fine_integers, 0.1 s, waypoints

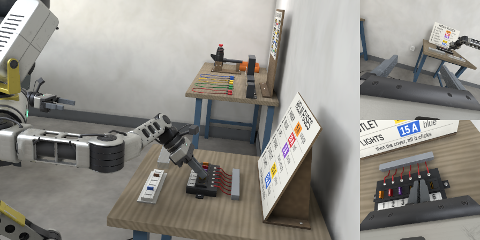R 637 -226 48, 64 -33 -70, -46 -89 0, 4. L 254 411 104, 89 -45 -7, -44 -89 8, 110. Base. Camera 172 -1259 572, 33 90 -30, 95 -32 7
63697,-22635,4778,26556,-6459,11240,381,25350,41077,10447,20255,-3964,18538,11000,0,0,0

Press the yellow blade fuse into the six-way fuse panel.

63688,-22630,4921,26546,-6461,11255,0,25333,41064,10393,20253,-3962,18538,11000,-10,2,-3
